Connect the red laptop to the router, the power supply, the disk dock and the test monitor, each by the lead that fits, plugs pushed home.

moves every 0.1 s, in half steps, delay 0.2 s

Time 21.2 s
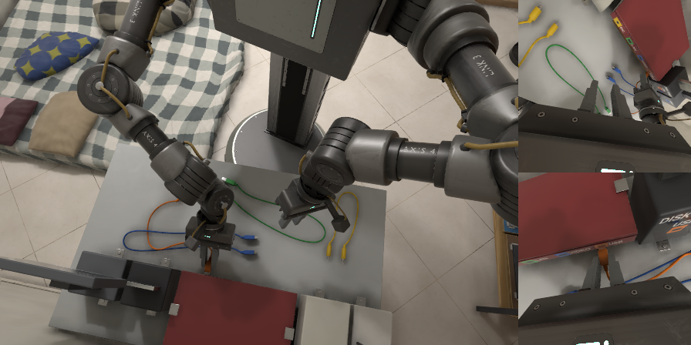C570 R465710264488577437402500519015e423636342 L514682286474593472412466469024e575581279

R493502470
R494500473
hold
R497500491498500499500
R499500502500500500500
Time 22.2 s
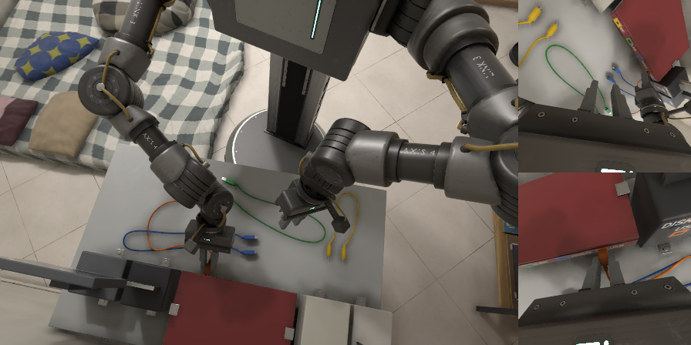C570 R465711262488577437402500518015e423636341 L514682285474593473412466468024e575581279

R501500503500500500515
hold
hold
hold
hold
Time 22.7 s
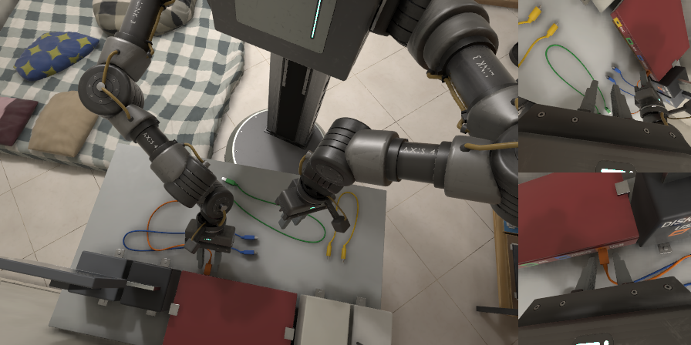C570 R465711263488576437402500518030e423636342 L514682285474593473412466469024e575581279

hold
R500486506 L488504505501492498500
R503460518 L468512515504474495500
R490436532501498496500 L441522525508454494500
R468424547501492492500 L419528535511436493500
R439430554502486486503 L405534541513426492500
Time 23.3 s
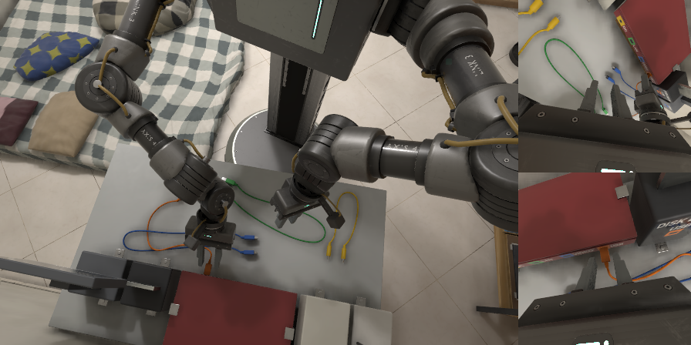C570 R465704266489577437402500518030e420633342 L509684288480594472417469454024e561580280

R417448555504478480500 L402536544514422494500e347524546
R403460555505474477500 L402536544516420497500
R399466554507474477500 L404536545515420499500
R399466554507472477500 L402536544516422501500
R401468554507472477500e405474608 L402536544515422505500
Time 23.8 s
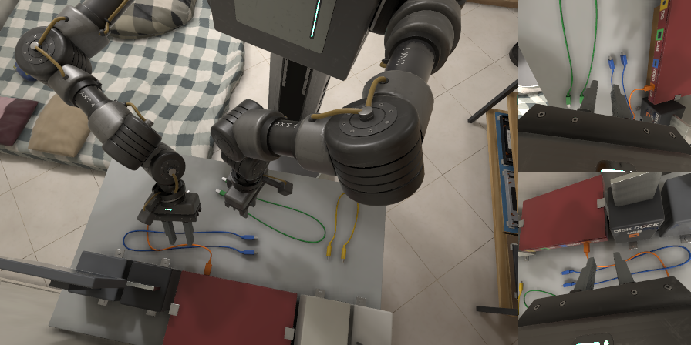C570 R446691279511579439401515502033e391626360 L485693298502598478461480410024e526588290

R398468556507472477500 L402534544515422507500
R398466556509472478500 L399534546512420508500
R398466556511472478500 L397536545512422510500e437562547
R398466558511472478500 L396536544511420512500e441562548
R410470553512476481500 L406532539508428513500e450554545
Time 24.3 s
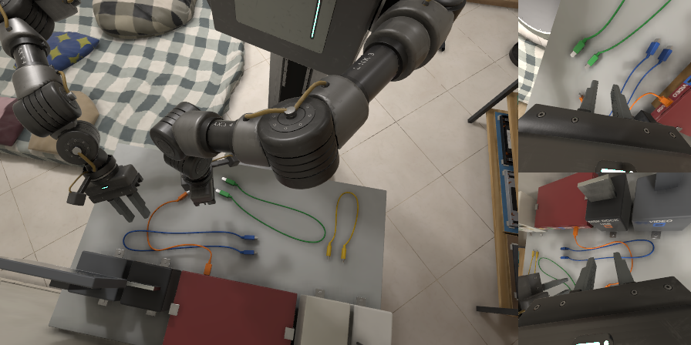C570 R421683292539578451408534481033e373620384 L461702309507600494527492404024e508603300

R428476542509480484500 L425526531506442513500
R455484528507486490500 L450516518503464509500
L477506505501482504500
hold
hold
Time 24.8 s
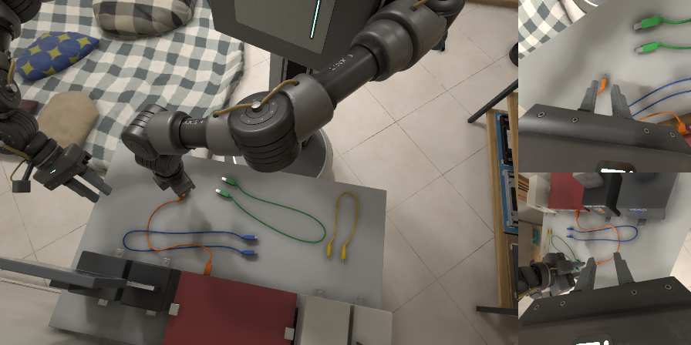C570 R405678301554575463416546471033e369615390 L445707316501600500564500423024e500613309

R500500500
L500502500
L501520498
L503538497499500502500
L504554495
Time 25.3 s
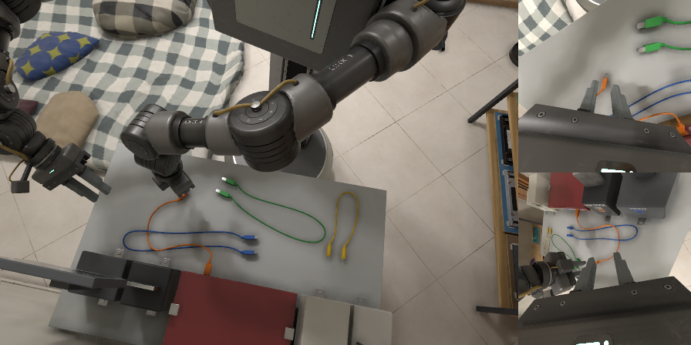C570 R406678301554576463416545471033e370615390 L445708316500600500564500424024e500614309

L504558495e505552504
L501550498e499550508
L500534500500500500475e502534507
L500516500e501512504
hold
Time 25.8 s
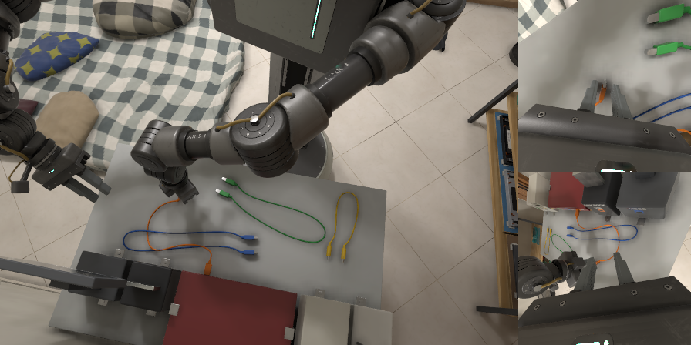C570 R406679301554576463416545471033e370615390 L445720315500600500565500424019e500624310

hold
R503500499 L502496501500502500500
R509502499499500497500 L502474501498506499500
R518506497500500494500 L501444498495512496500
R527508496501502492500 L503414490488524492500
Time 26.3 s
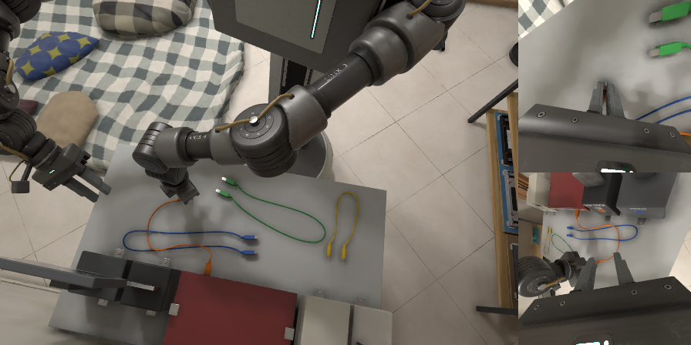C570 R406679301554575463416546471033e370616390 L445719315500600500563500423007e500623310

R533508494499502489500 L503402484483538488500
R536510493500502487500 L505424470476556488500
R536512493500502487500 L503454459472570489500
R536510493500504487500 L501478450470576490500
R536510493500504487500 L499484449468578494500
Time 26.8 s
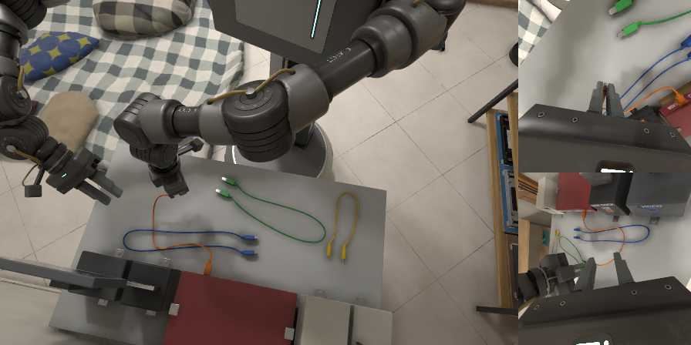C570 R414681299560570462420553472033e371621388 L446701310504598483531482406007e497608312

R536510493500504487500 L497486451468578500500e521478475
R536510493499502489500 L496486453469578505500e538492453
R537510491499502489500 L494486454470578507500e550502441
R538512491500504487500 L493486456471578512500e564502432
R538512493500504487500 L491484457472578516500
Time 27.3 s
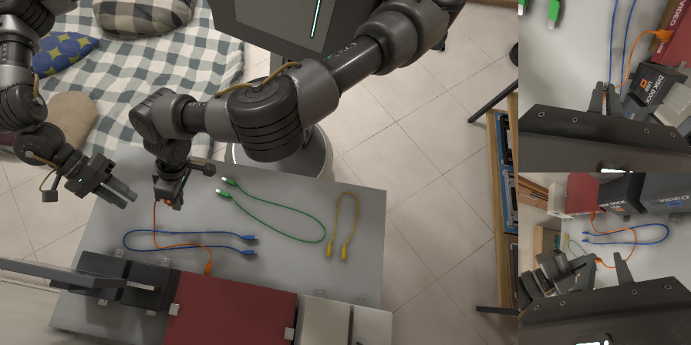C570 R422684298566564460425561474033e372626388 L445698298485590460469457415007e503603306

R535510495500504487500 L489484461475578519500
R535508495500502487500 L491482463478580522500
R534510492500504487500 L492484466482578524500
R530508493 L495484471486564523500e609520434
R523506495500502494500 L496488480492548518500e589532451
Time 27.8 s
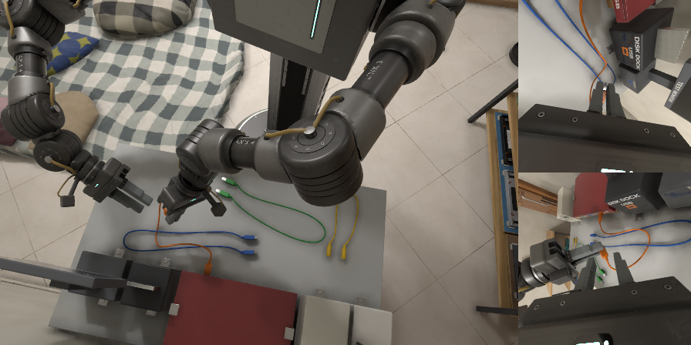C570 R431686296571557458431569476033e373633387 L442694288446577466435436460007e525602288

L497492489496528511500e557522472
R502502501
hold
hold
hold
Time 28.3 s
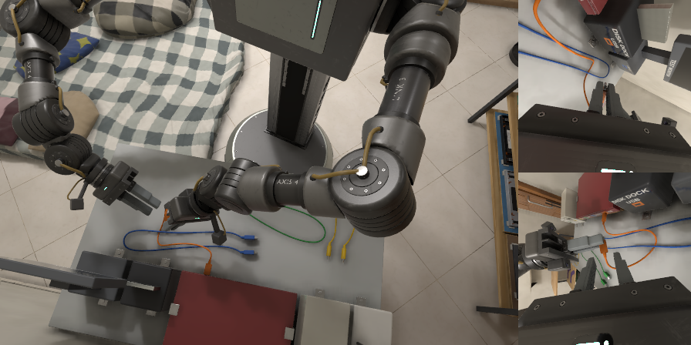C570 R434687295572555458433570477033e374635387 L442692285433570477434429477007e537606281

hold
R513508492498500499500
R524516485
R534522479498500499500
R534522479 L500500500
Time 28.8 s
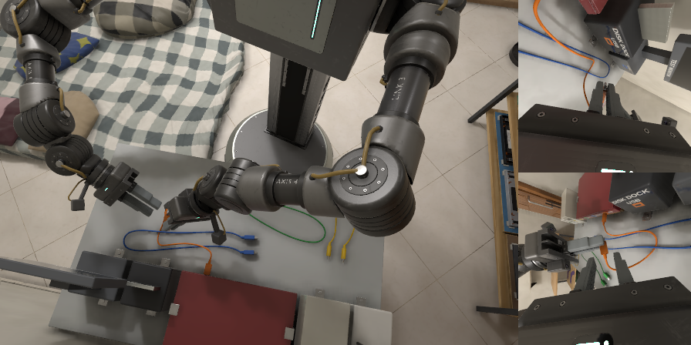C570 R436689294572554457433570476033e375636385 L442692285433570477434429477007e536606282

R528520484
R518512489
R510506495
hold
hold
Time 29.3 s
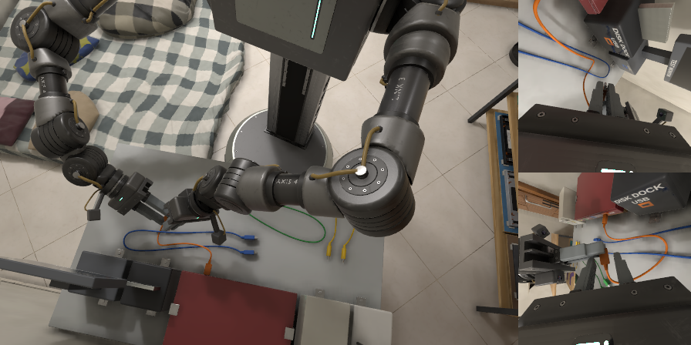C570 R442693290572554457433570476033e379640381 L442692285433570477434429477007e536606282

R500500500500500500467
hold
hold
hold
R502498501
hold
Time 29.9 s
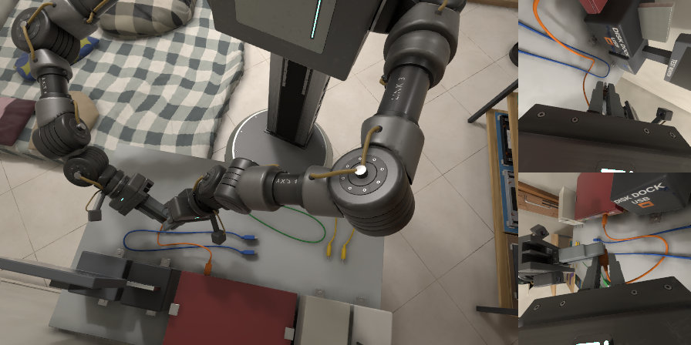C570 R442693290572554457433570476015e379640381 L442692285433570477434429477007e536606282

hold
hold
L500500500500500500517
hold
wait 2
L508492502
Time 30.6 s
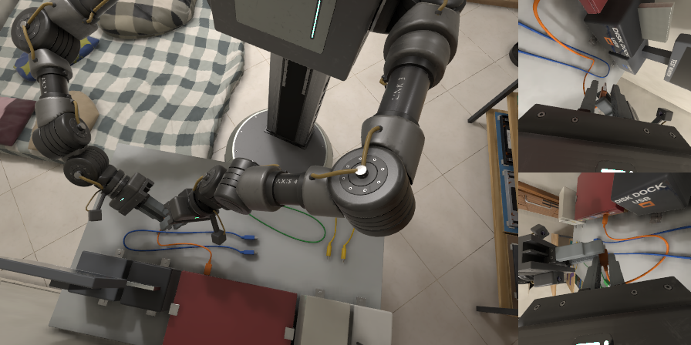C570 R442693290572554457433570476015e379640381 L442692285433570477434429477024e536606281

L522476509
L546464508502492494500
L568460503507476485500
R499504497498506508500 L578470493514458475500e486428517
R496514492493514521500 L576488480519444468500e462434528
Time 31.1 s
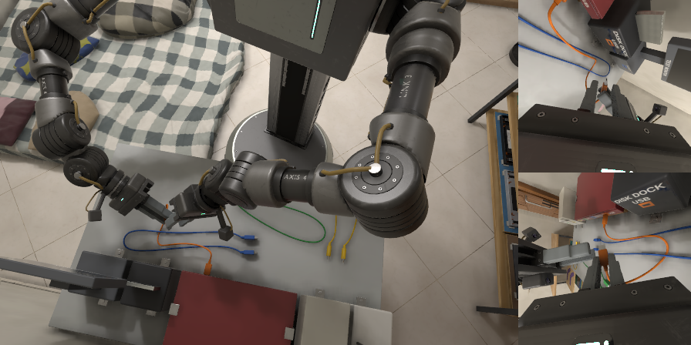C570 R442693290572554457433570476015e379640381 L450687287437573474432432471024e540599281

R492526485490526537500 L569500474524436464500
R490536480488536551500 L569506474528432465500
R488540477489542560500 L571506474533432469500
R488540477494544563500 L571506476536432472500
R487540475500544565500 L567504480539432477500
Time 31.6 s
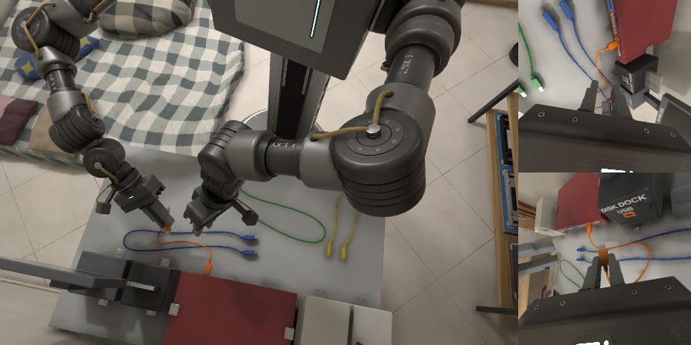C570 R440699286541568440411544489015e379640380 L467686282474592469444460428024e533589285

R483542469505542564500 L566504483540432481500e516510490
R482538458504534552500 L569510482538438487500e533512483
R484534445503520530500 L577518476537446491500e555522473
R486526445 L577528474527460496500
R491512462 L567532473513478498500
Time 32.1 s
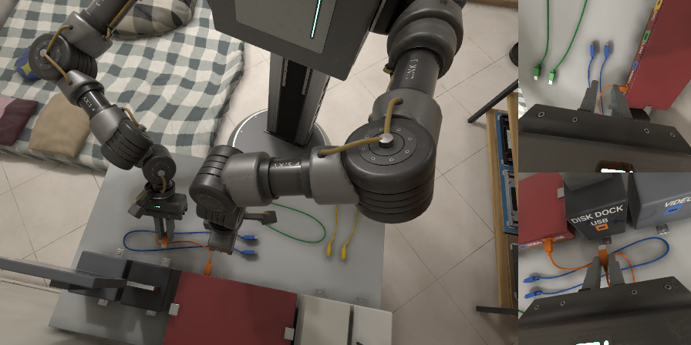C570 R436709278490576436402502518015e394641362 L484688276499600494488494401024e540592282

R495502482 L548528482
L524514491
R498500499
hold
hold
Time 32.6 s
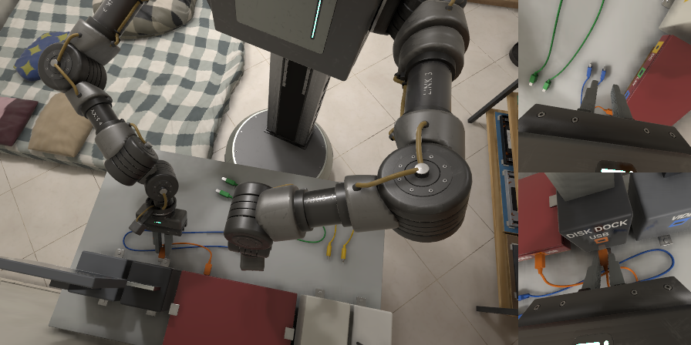C570 R435710272489577437402500518015e397641359 L494693272500600500497500400024e549596278

R499500496
R499498491499502502500 L500500500
R497498489
R497498489
R497500489
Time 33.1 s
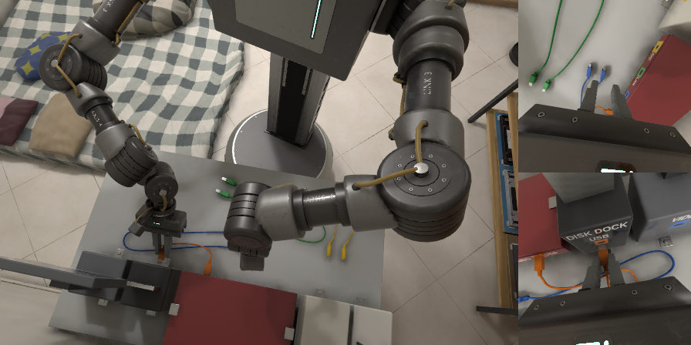C570 R435710271488576437402500519015e398641359 L494693272500600500497500400024e548596278

R499500489
R498500487
R497500482497500501500
R495500475
R493500468496500501500
